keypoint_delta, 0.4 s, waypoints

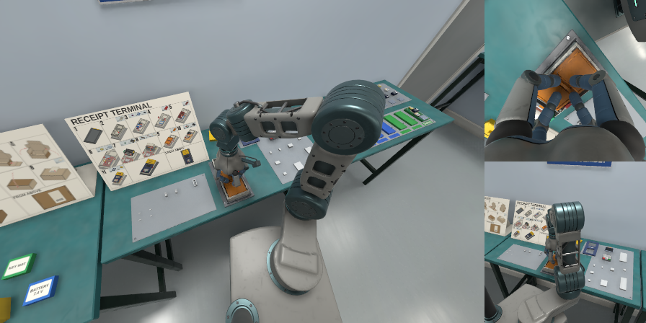R -40 581 346, 2 100 -4, -92 0 -39, 29, tips 0 -25 157, 24 0 157, 0 24 158, -24 0 158. Base. Camera 636, 0 81 59, 100 0 0

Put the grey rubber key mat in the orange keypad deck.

R582483613501501504493500500t500499500i502500500m500502500r498500500 B500500500
